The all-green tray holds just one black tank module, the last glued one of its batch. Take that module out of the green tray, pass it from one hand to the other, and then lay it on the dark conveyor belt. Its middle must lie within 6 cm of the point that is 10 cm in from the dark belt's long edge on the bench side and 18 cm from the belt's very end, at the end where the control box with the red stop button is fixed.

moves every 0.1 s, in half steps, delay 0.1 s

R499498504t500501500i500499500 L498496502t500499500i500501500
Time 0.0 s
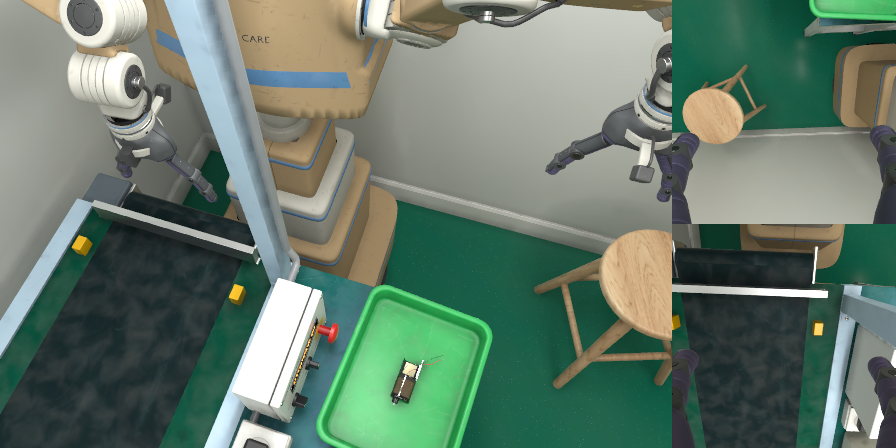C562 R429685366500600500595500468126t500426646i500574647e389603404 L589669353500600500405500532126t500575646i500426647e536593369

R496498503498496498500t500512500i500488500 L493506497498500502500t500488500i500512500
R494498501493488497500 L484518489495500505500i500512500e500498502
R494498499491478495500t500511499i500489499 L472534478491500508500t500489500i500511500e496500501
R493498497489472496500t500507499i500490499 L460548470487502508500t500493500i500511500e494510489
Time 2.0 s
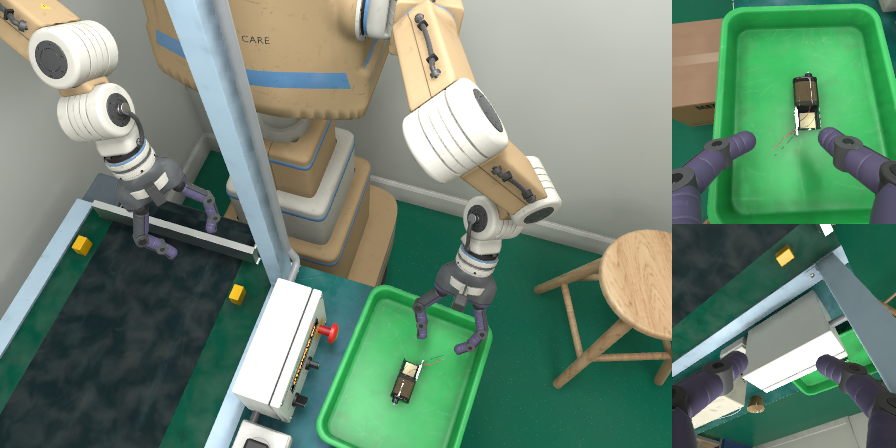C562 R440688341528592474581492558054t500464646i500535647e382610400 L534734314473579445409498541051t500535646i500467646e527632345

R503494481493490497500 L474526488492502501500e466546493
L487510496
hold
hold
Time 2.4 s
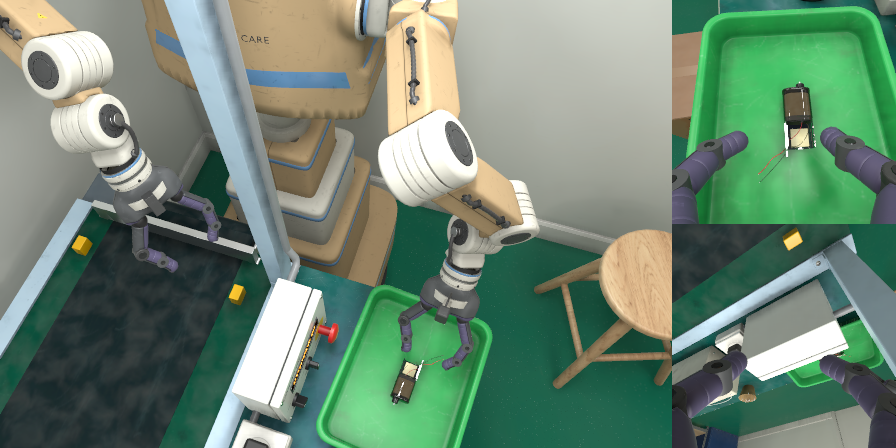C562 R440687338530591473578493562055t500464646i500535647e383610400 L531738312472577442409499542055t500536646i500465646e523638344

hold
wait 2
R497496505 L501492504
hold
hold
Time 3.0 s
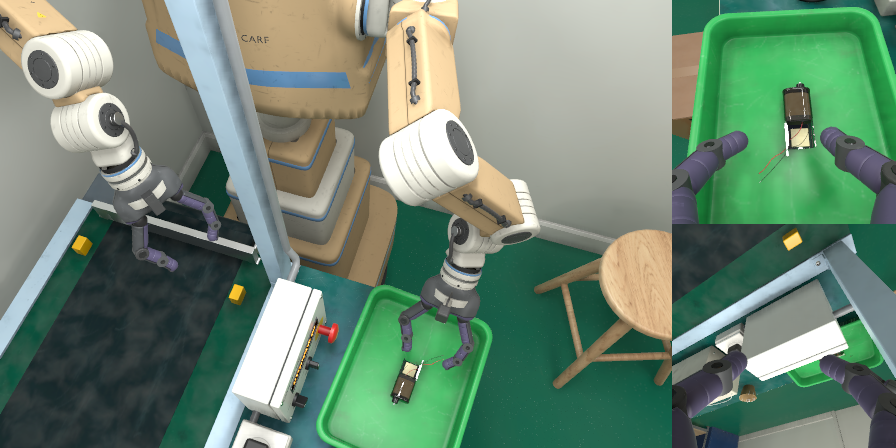C562 R440687339530591473578493562055t500464646i500535647e382610400 L531737312472577442409499542055t500536646i500464646e523638344

R499496504
hold
L496500503500502498500
L485512496e471524497
L474526490500504500500e453544498
L472540489498504500500e450562502
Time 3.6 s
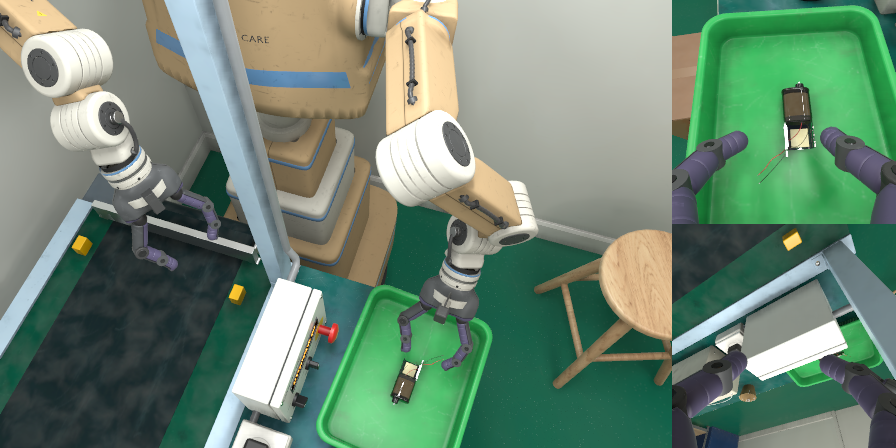C562 R440687339530591473578493562055t500464646i500535647e382610400 L529740311472577443410499543055t500536646i500464646e518643344

L476546492e450566506
L485544496498502500500e461564509
L492536499e471552509
L496528503e483540509
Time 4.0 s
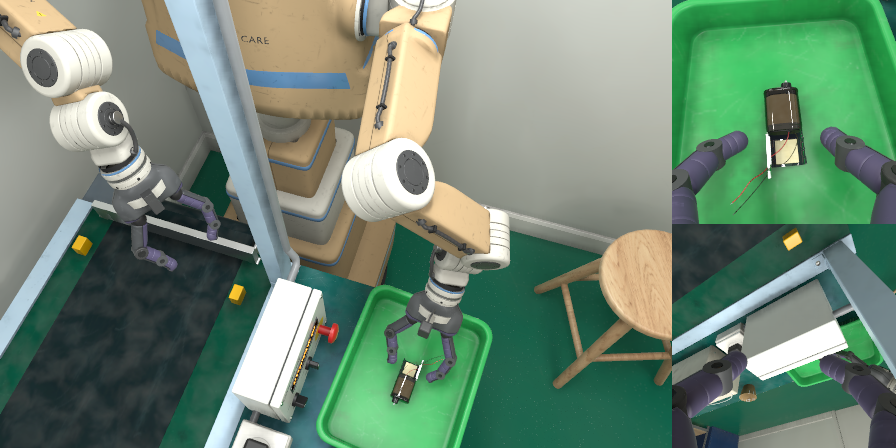C562 R440687339530591473578493562055t500464646i500535647e382610400 L525750309470577443411499545055t500536646i500464646e510656346

L498516502e487524506
L498508502
hold
L501496504
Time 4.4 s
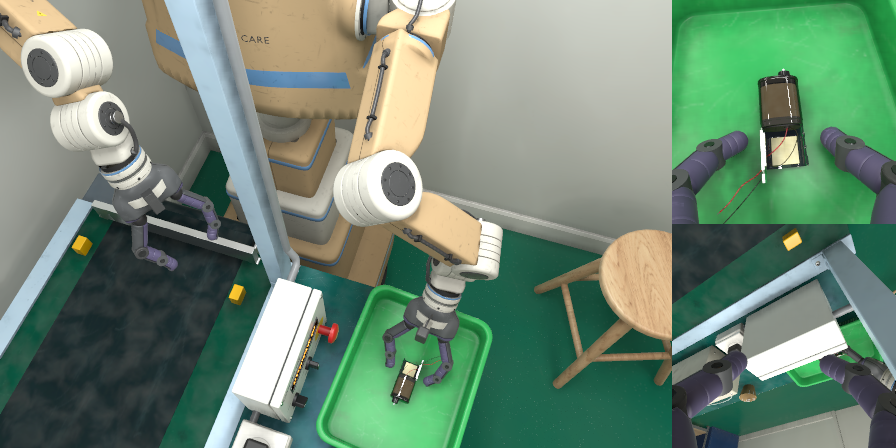C562 R440687339530591473578493562055t500464646i500535647e382610400 L524754308470577443411499545055t500536646i500464646e509659347

hold
hold
Lt500495500i500505500
hold
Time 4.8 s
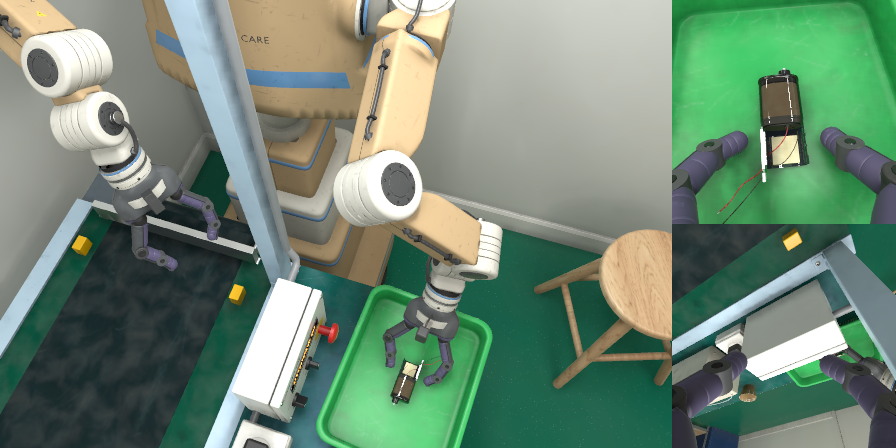C562 R440687339530591473578493562055t500464646i500535647e382610400 L524754309470576443411499545054t500535646i500465646e509659347

Lt500495500
Lt500495500i500505500
Lt500495500i500505500
Lt500495500
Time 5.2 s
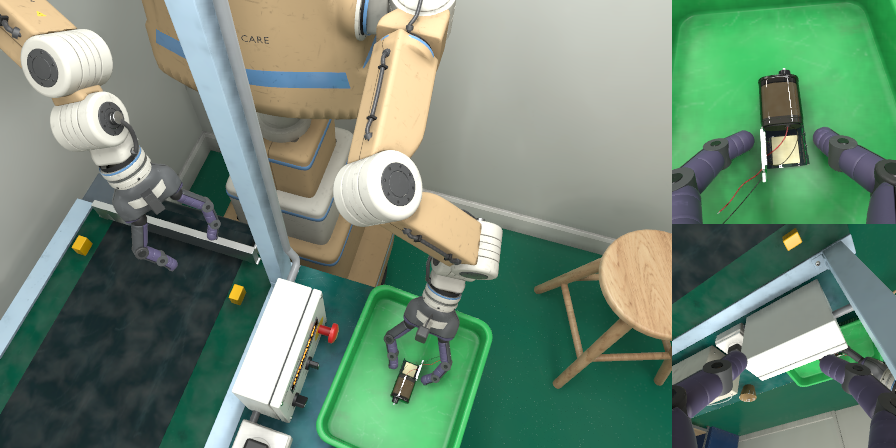C562 R440687339530591473578493562055t500464646i500535647e382610400 L524754309470576443411499545043t500530646i500470646e509659347

Lt500495500i500504500
Lt500495500i500504500
Lt500495500i500504500
Lt500495500i500504500
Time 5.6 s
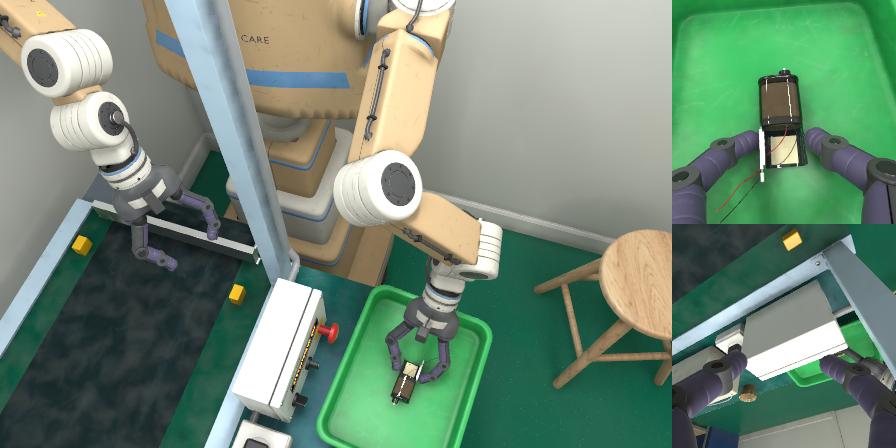C562 R440687339530591473578493562055t500464646i500535647e382610400 L524754309470576443411499545032t500524646i500475646e509659347

Lt500495498i500507498
Lt500488495i500519493
Lt500481491i500530487
Lt500480491i500531486
L498492502t500480492i500531487
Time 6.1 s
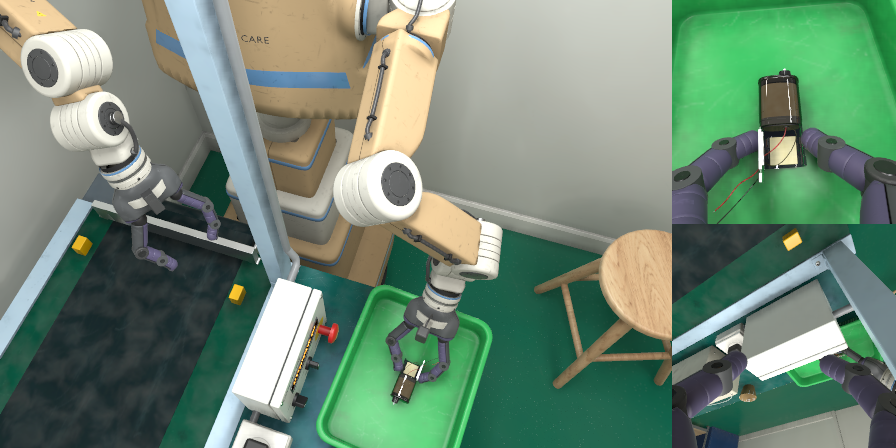C562 R440687339530591473578493562055t500464646i500535647e382610400 L524754309470576443411499545028t500521645i500476646e509659347

R499496504498496500500 L499482504
R498492502498494500500 L497468507500502498500
R498490500496492501500 L494448511499506496500
R500488500496488501500 L486430514499508494500e486448502
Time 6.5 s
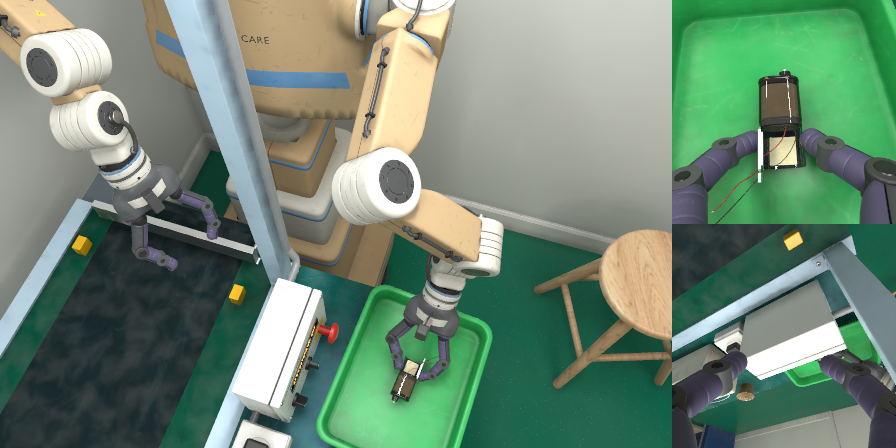C562 R440686339531591473577494564055t500464646i500535647e382610400 L524751309470577443411500545028t500520645i500476646e508657347

R502488500494486501500 L479416522499514492500e494418499
R502490498494486499500 L472406527498520490500e509388503
R504492497494486499500 L465406530498526490500e510382512
R503492495494486499500 L461406531498532490500e500390524
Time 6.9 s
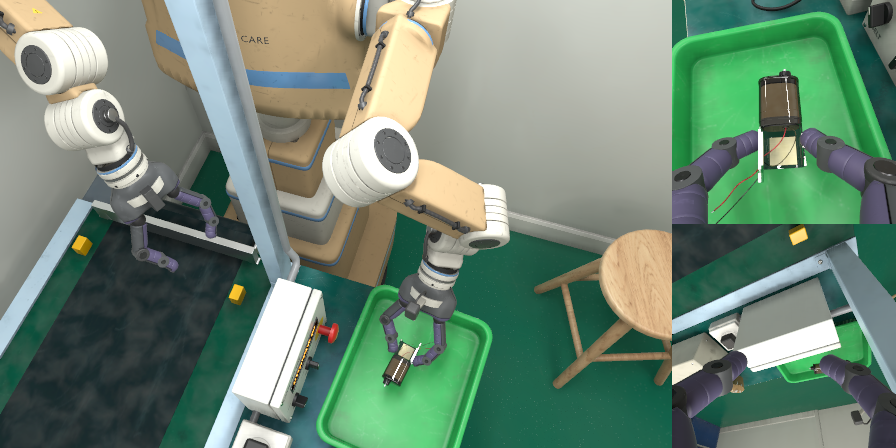C562 R441685338533590472570496571055t500464646i500535647e382609401 L520734313470578445416506554028t500521645i500476646e507640347

R503494495494486501500 L460416527498534490500e493406532
R505498495494488501500 L460422525499536492500e488418535
R505498495494488499500 L461432521501536492500e482438536
R505500495494488499500 L460440517501538494500e488440537
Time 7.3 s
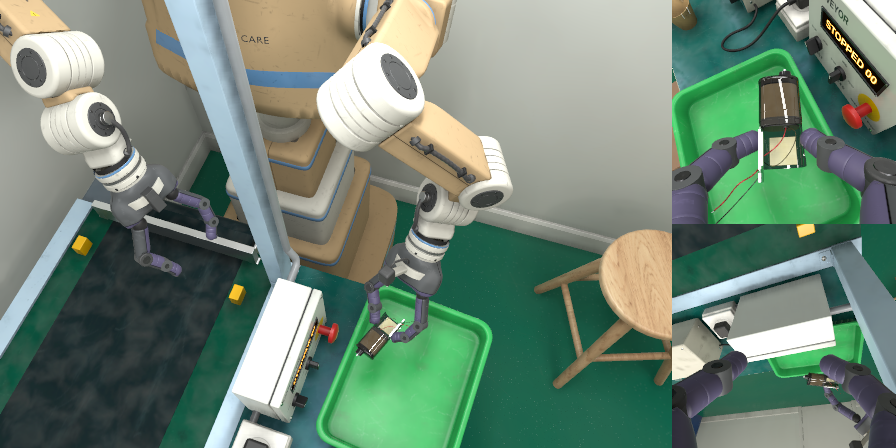C562 R442684336535589472562500578055t500464646i500535647e383610400 L512716318463579451432513572028t500521645i500476646e506619353

R503500495494490499500 L459448511501536494500e498446535
R505500495494490499500 L461452509501536496500e495460529
R505502493494490499500 L462458504501536496500
R507504493494490499500 L460464503502536498500
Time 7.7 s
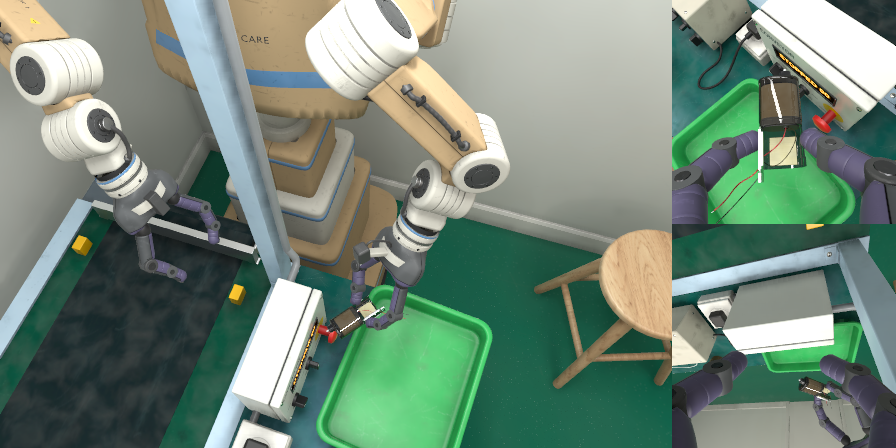C562 R444684334539588472555503584055t500464646i500535647e383611399 L502704321454581464457515589028t500521645i500476646e503606362

R507504493494492499500 L460468501502536498500
R505504493494492499500 L459472499500536498500
R505504493494490499500 L459476497500536498500
R507506493494490499500 L455478495502536498500e506496499
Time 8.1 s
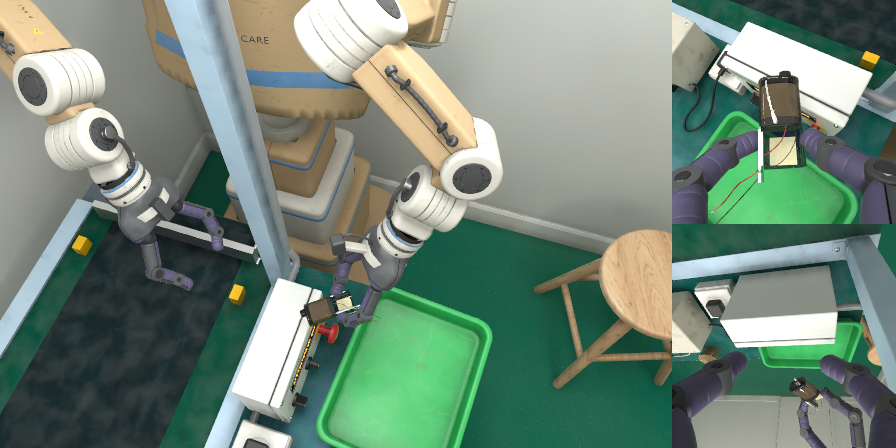C562 R445686332541586471549507587055t500464646i500535647e383613398 L493698321448583478483516597028t500521645i500476646e501605364

R507506493494492499500 L452482494502534498500e514494498
R509506492494492499500 L450482494502534498500e509504492
R509508490494490499500 L448484493500536498500
R509510490494490499500 L444486493499534496500
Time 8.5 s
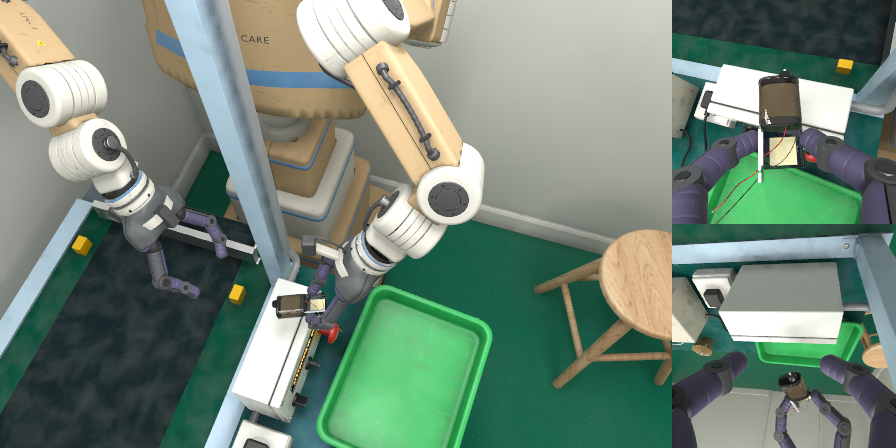C562 R447688330543585470543510590055t500464646i500535647e384615397 L484695320446584492506514599028t500521645i500476646e502604364

R507510491493492497500 L446488495499530496500
R505506493493494497500 L451488500497526496500
R505504495494494499500 L460490501497520496500
R507506495 L466492504498516498500
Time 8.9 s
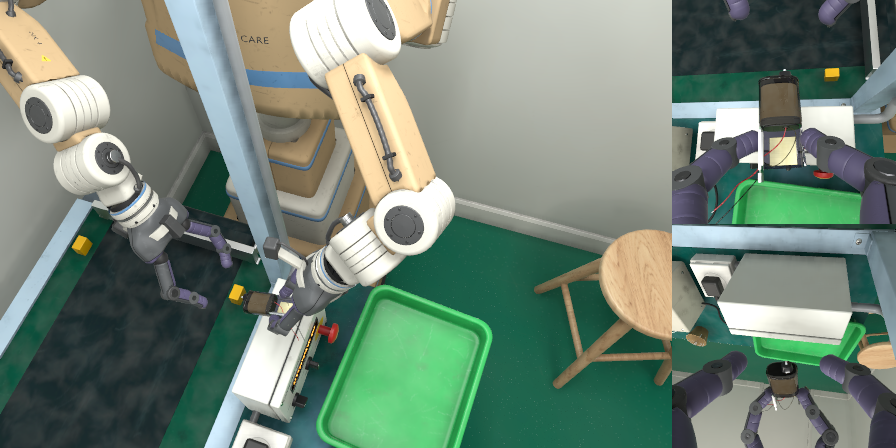C562 R449690326546583469537514592055t500464646i500535647e385618395 L472693318449586504532514594028t500521645i500476646e499608363

R515506493498498500500 L482494503
R525508492 L494496503500502500500
R531508491
R533510488
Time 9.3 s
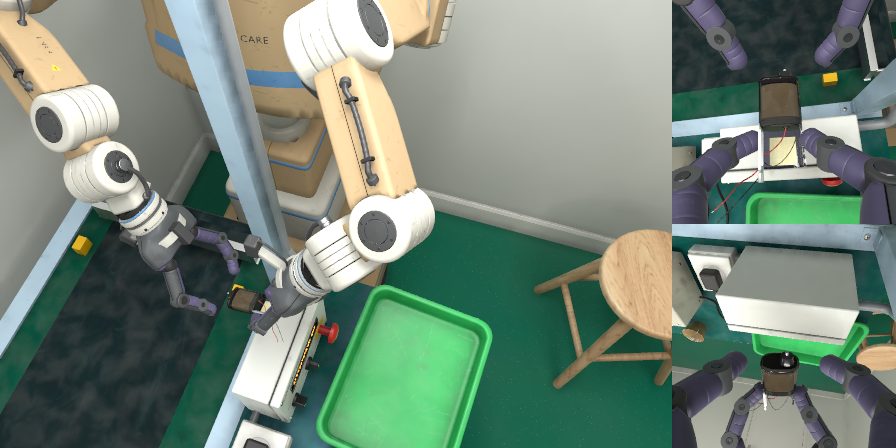C562 R452692325547583469535515592055t500464646i500535647e389620394 L469692318450586507537514592028t500521645i500476646e498608362

R527508491
R519502495
hold
R501498504
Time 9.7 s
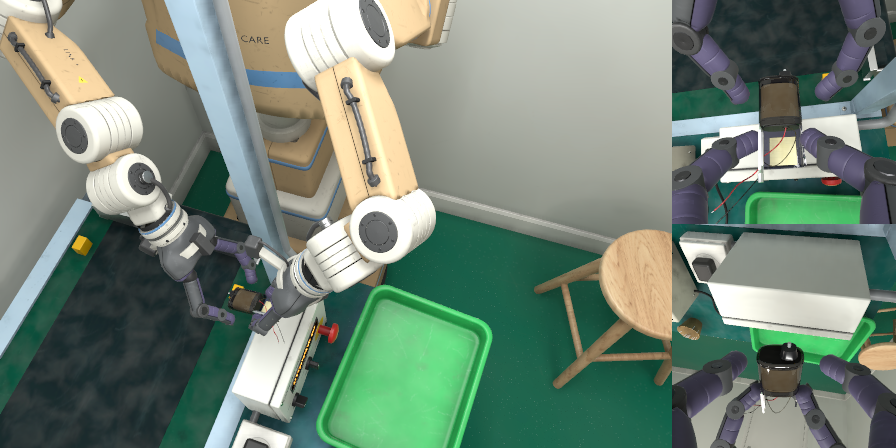C562 R459694322546583469535515592055t500464646i500535647e396623393 L469692318450586507537514592028t500521645i500476646e498608362

hold
hold
Rt500505500i500495500
hold
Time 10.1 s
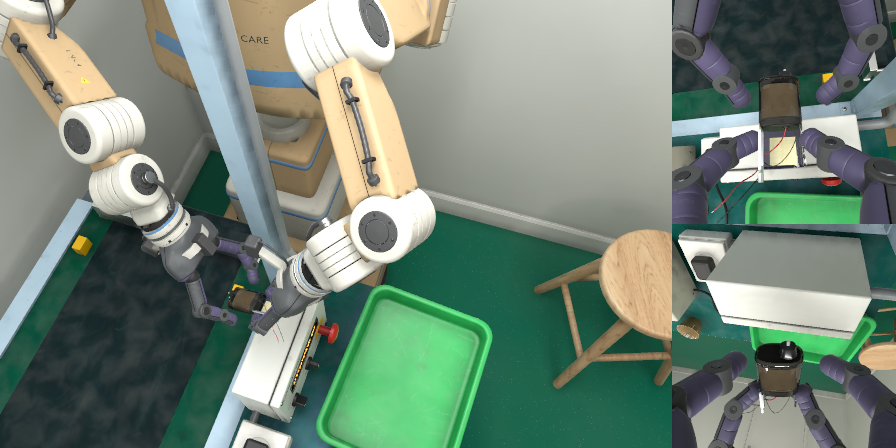C562 R459694322547583469535515592054t500464646i500535647e396623393 L469692318450586507537514592028t500521645i500476646e498608362

Rt500505500i500495500
Rt500505500i500495500
Rt500505500i500495500
Rt500505500i500495500
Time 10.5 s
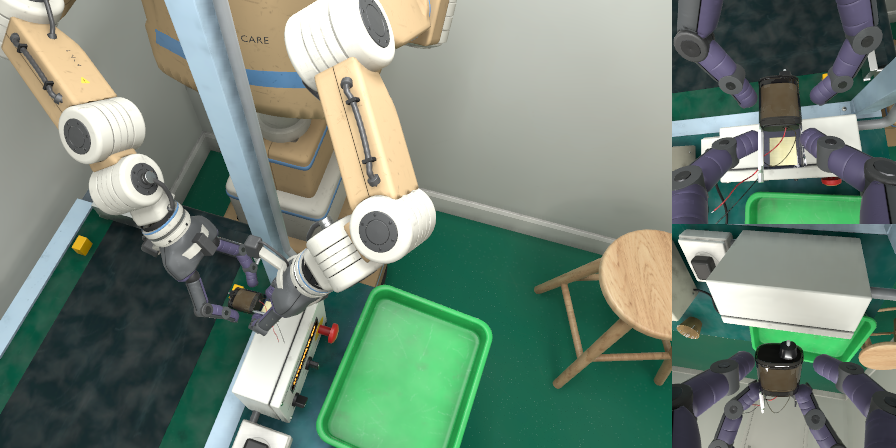C562 R459694322547583469535515592041t500471646i500529647e396623393 L469692318450586507537514592028t500521645i500476646e498608362

Rt500505500i500495500
Rt500499500i500495500
Rt500499500i500495500
Ri500495500
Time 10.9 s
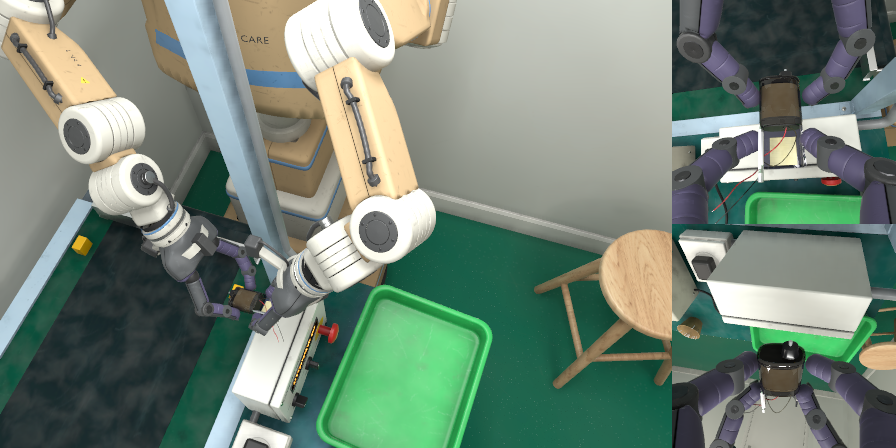C562 R459694322547583469536515592034t500472646i500523647e396623393 L469692318450586507537514592028t500521645i500476646e498608362

Ri500495500
Ri500495500
Rt500502499i500498499
Rt500511497i500487495
Rt500519494i500476489
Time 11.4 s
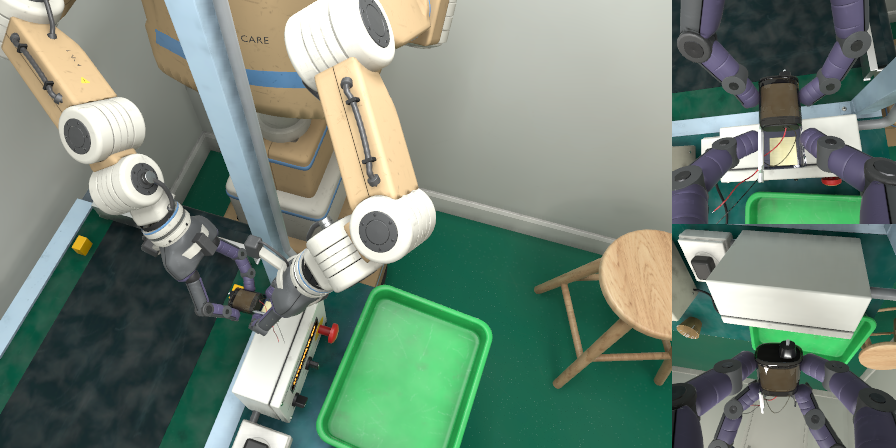C562 R459694322547583469535515592031t500472646i500520647e396623393 L469692318450586507537514592028t500521645i500476646e498608362

Rt500523492i500469485
hold
Ri500469485
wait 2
Lt500486495i500523491
Lt500496499i500507498
Lt500501500i500499500
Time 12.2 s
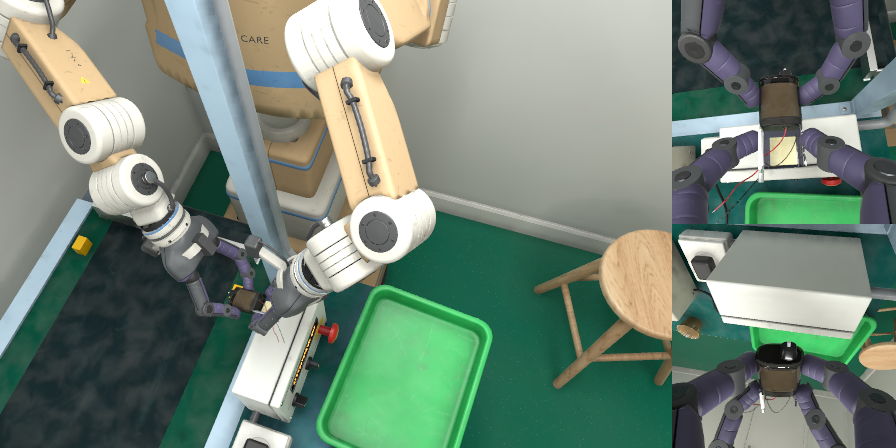C562 R459694322547583469535515592028t500474645i500519646e396623393 L469692318450586507537514592028t500521645i500476646e498608362

Lt500503500i500497500
Lt500506500i500495500
Lt500515500i500487500
Lt500513500i500490500
Lt500508500i500494500
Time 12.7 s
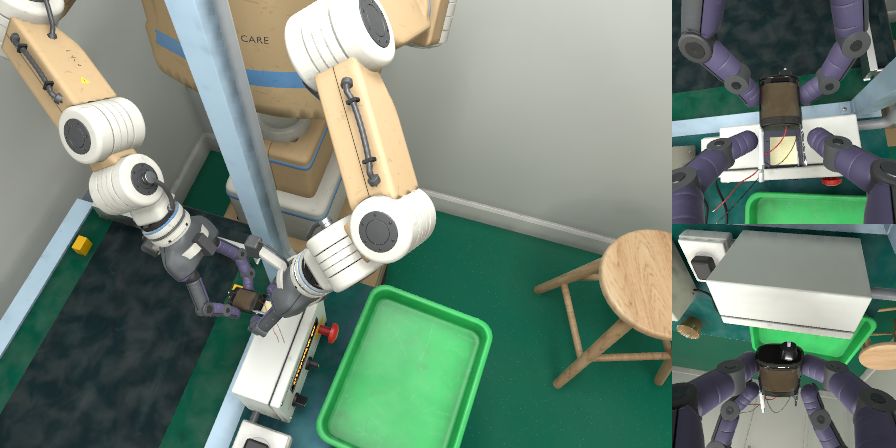C562 R459694322547583469535515592028t500474645i500519646e396623393 L469692318450586507537514592048t500532646i500468646e498608362

hold
Li500500501
R495498505 L500494502
R481504509500504500500 L506482501
R466514516502508500500 L514468502
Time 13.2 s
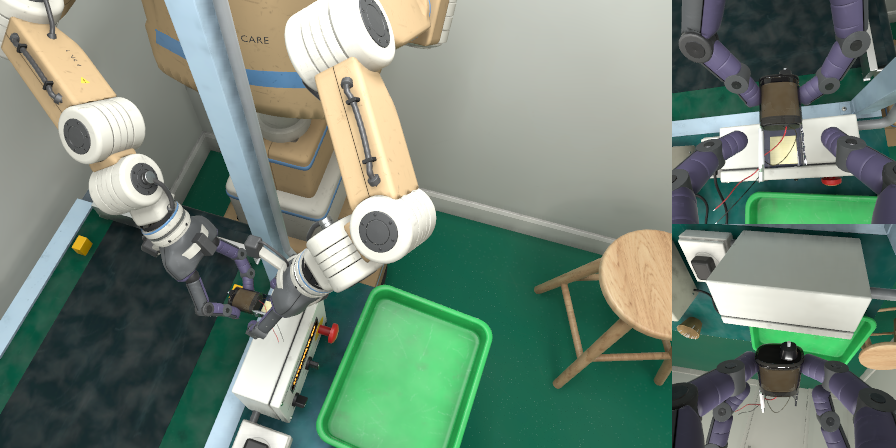C562 R459694322547583469536515592028t500474645i500519646e395623393 L469692318450586507537514592056t500537646i500464647e498608362

R453528522504516499500e462498502 L520458501
R446542527504524501500 L522454500
R447552533507532503500 L520462499
R449558535507534503500 L512474502
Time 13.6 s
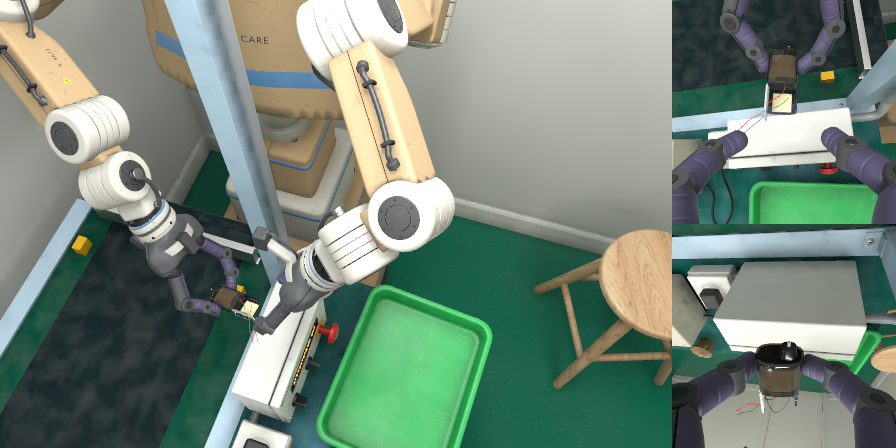C562 R449701326542583465546513588028t500474645i500519646e387622393 L473684317450586507536514592056t500537646i500464647e502605363

R449562537506536501500 L506486501
R448564541506536501500
R451564545505536503500
R451566547505536503500
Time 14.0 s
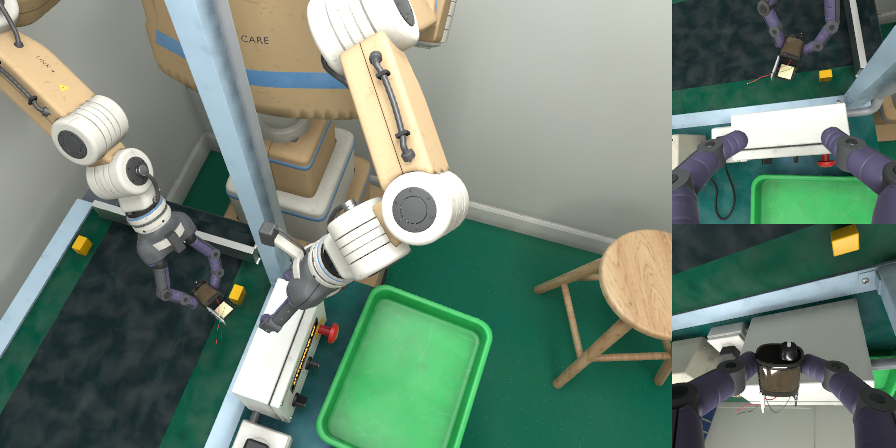C562 R438714333532586459568510573028t500474645i500519646e379627393 L475681317450586507537514592056t500537646i500464647e504603363

R453564546506536501500e485528496
R453562546508536499500
R453562546508536499500
R454562542508536499500
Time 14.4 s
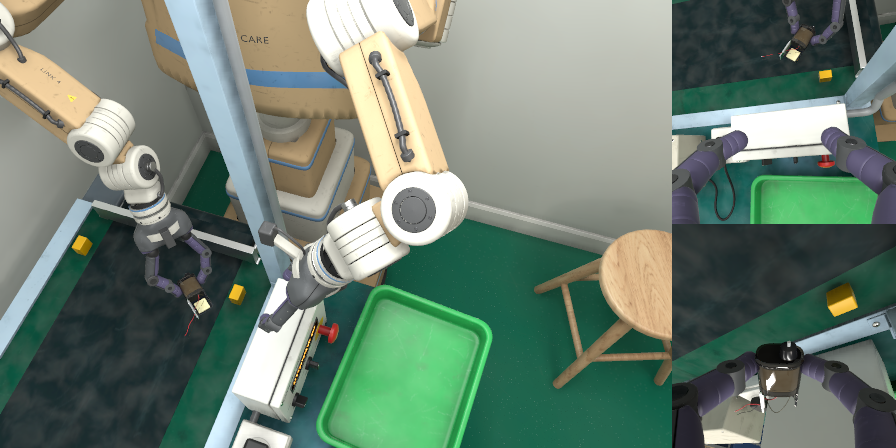C562 R426731344518588456587507549028t500474645i500519646e374635392 L475681317450586507537514592056t500537646i500464647e504603363

R459558535510532498500 L499496504
R465556532510530498500
R470554525510526498500e482556501
R475550518508522497500e482552503
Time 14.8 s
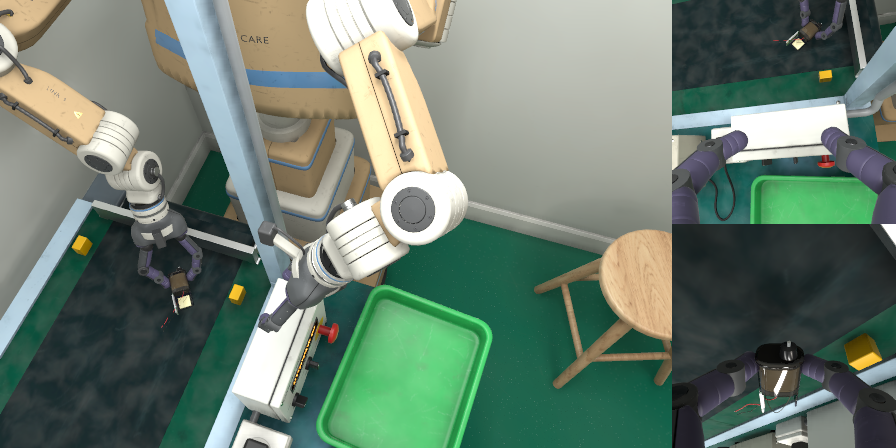C562 R418743350510591459595503530028t500474645i500519646e372642392 L475681317450586507537514592056t500537646i500464647e504603363

R482544511506514497500e494542503
R491536508504508499500
R497524505
R501514504
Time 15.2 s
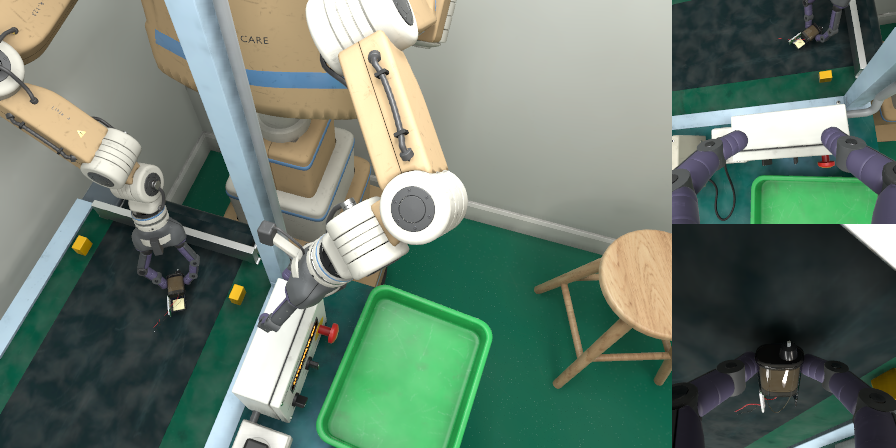C562 R414754353507592462598500518028t500474645i500519646e370653393 L475681317450586507537514592056t500537646i500464647e504603363

R500504502
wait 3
Rt500520493i500471487
Rt500510497i500485495
Rt500499500i500500501
Rt500498500i500502500
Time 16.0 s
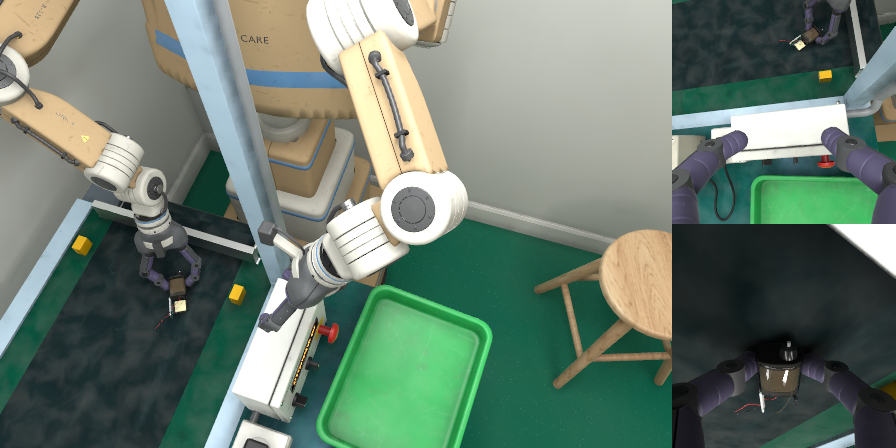C562 R414755353507592462598500518028t500474646i500519646e370653393 L475681317450586507537514592056t500537646i500464647e504603363

Rt500496500i500504500
Rt500489500i500516500
Rt500487500i500520500
Rt500488500i500521500
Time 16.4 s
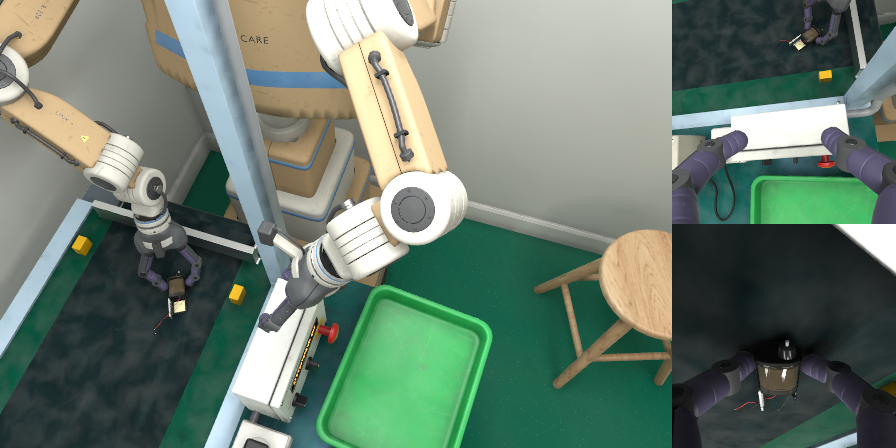C562 R414755353507592462598500518043t500466646i500525646e370653393 L475681317450586507537514592056t500537646i500464647e504603363

Rt500498500i500517499
Rt500504500
Ri500506500
Ri500498501
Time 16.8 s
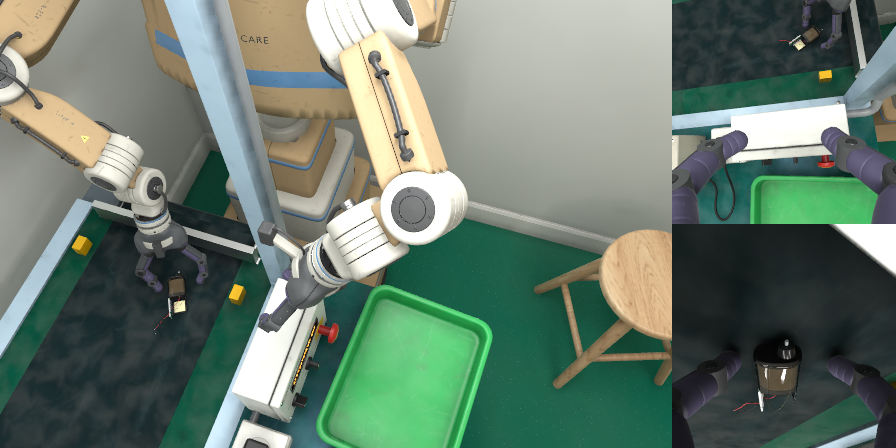C562 R414755353507592462598500518066t500461646i500544645e370653393 L475681317450586507537514592056t500537646i500464647e504603363

Rt500503500i500493501
Rt500504500i500494501
Rt500513498i500481498
Rt500520495i500469494
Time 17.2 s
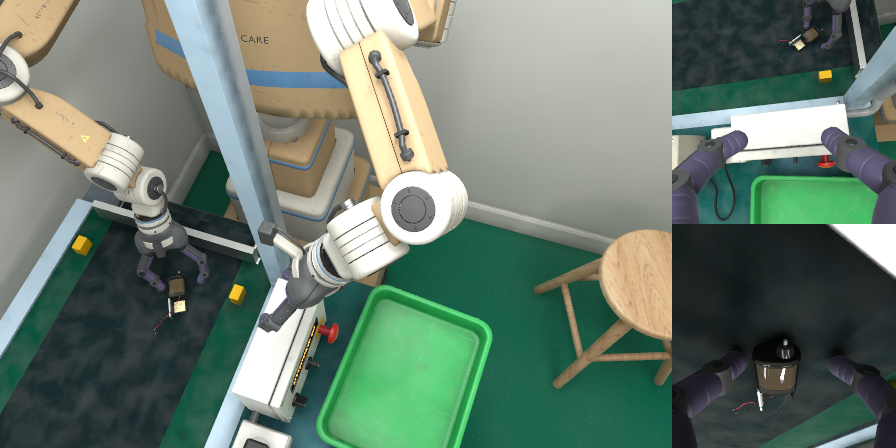C562 R414755353507592462598500518061t500464646i500541646e370653393 L475681317450586507537514592056t500537646i500464647e504603363

Rt500518495i500469492
R500488502t500489502i500508502
R500472502t500484503i500516503
R500454502t500483502i500518503
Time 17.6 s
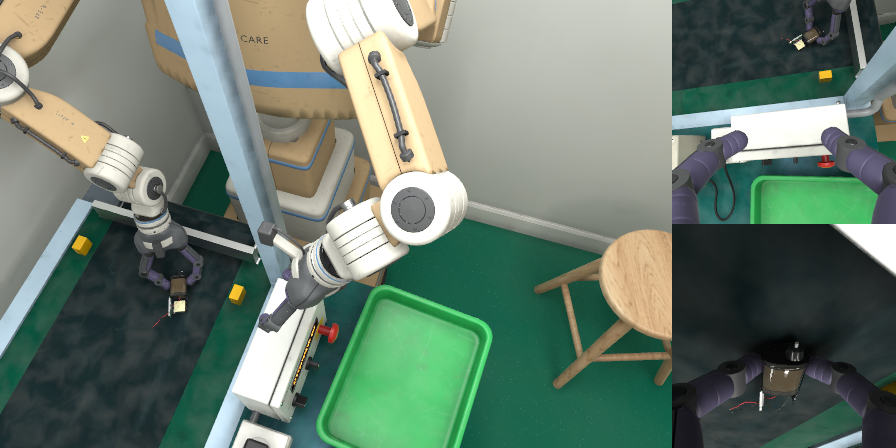C562 R414754353507592462598500518037t500472645i500525645e370652393 L475681317450586507537514592056t500537646i500464647e504603363

R500438502t500494501i500508501
R500432502t500501500i500501500
R500432502i500498500e497448505
R501442504
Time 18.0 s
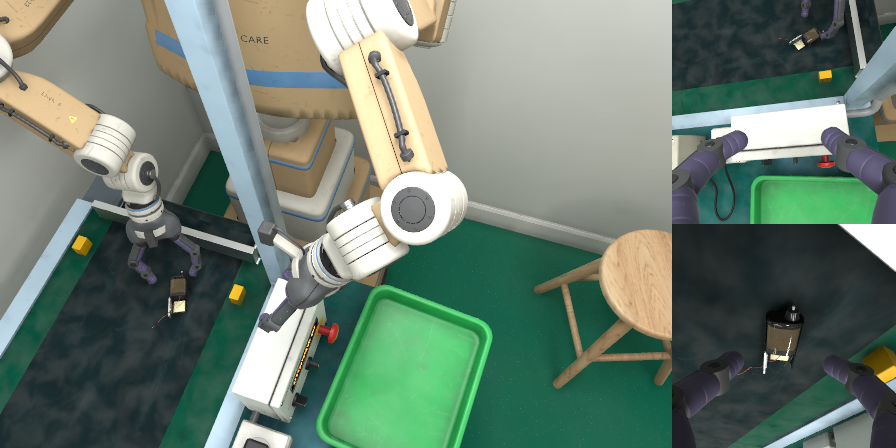C562 R414741353507592462598500518059t500462646i500538647e368642394 L475681317450586507537514592056t500537646i500464647e504603363

R500452502
R500470502
R500484502
hold
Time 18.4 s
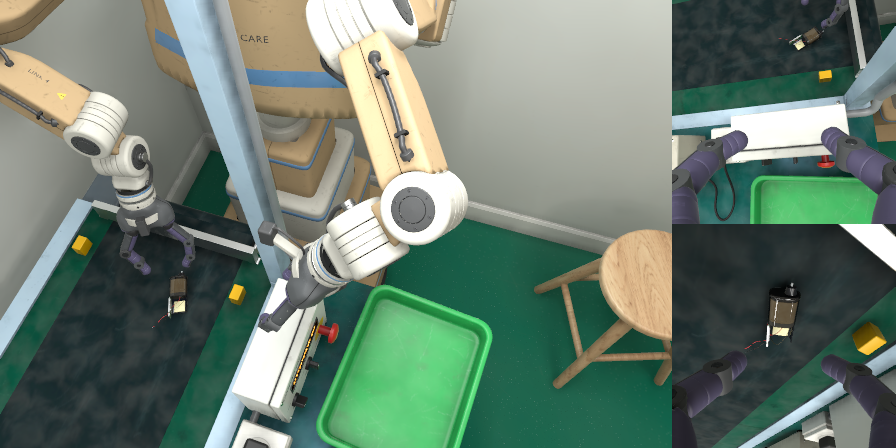C562 R414733353507592462598500518057t500463646i500537647e368637394 L475681317450586507537514592056t500537646i500464647e504603363

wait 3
R500498502
R502498502
hold
R500498502
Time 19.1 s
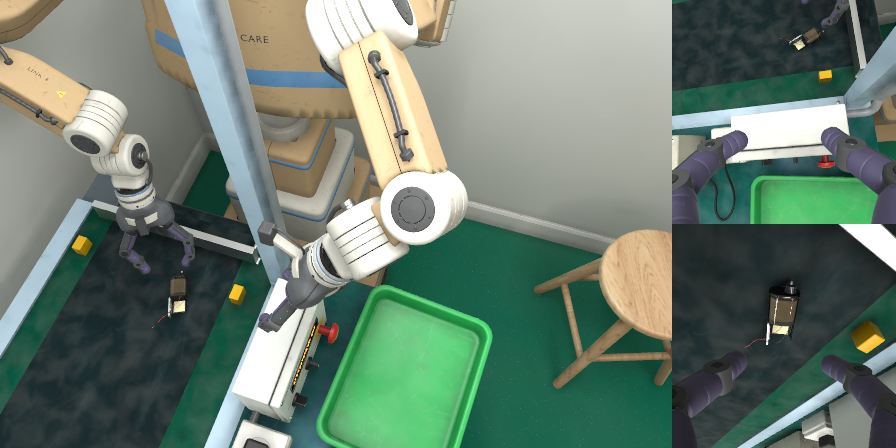C562 R415733353507592462598500518057t500463646i500537647e368637394 L475681317450586507537514592056t500537646i500464647e504603363

hold
hold
hold
hold
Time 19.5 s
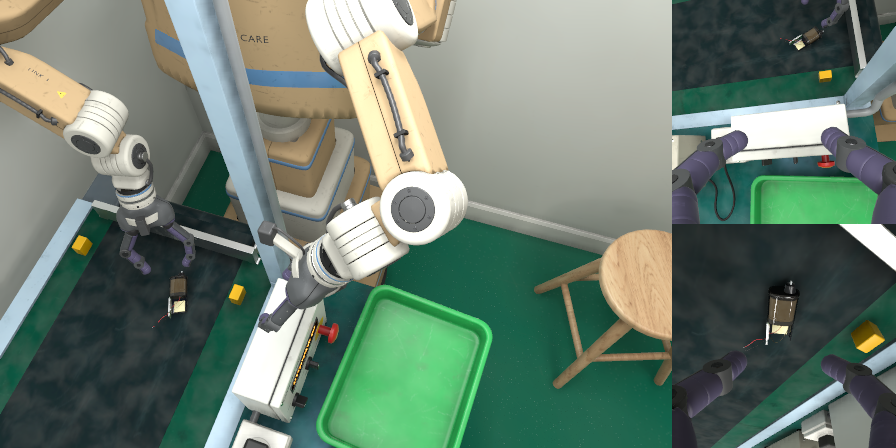C562 R415733353507592462598500518057t500463646i500537647e368637394 L475681317450586507537514592056t500537646i500464647e504603363

hold
hold
hold
hold
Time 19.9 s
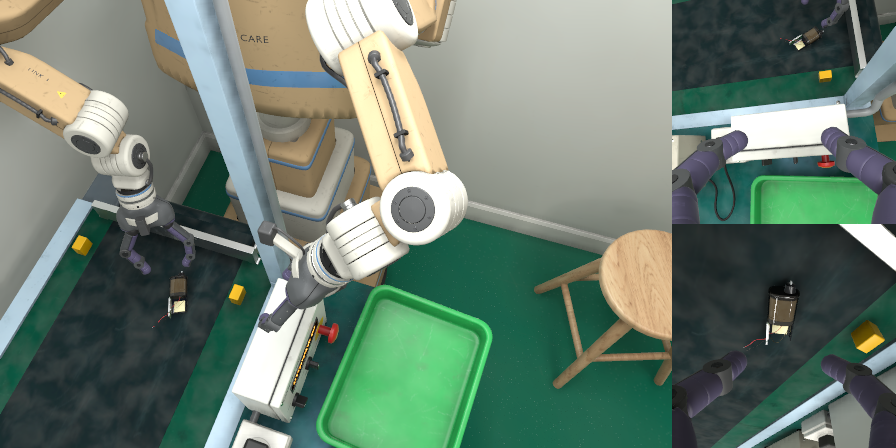C562 R415733353507592462598500518057t500463646i500537647e368637394 L475681317450586507537514592056t500537646i500464647e504603363

done
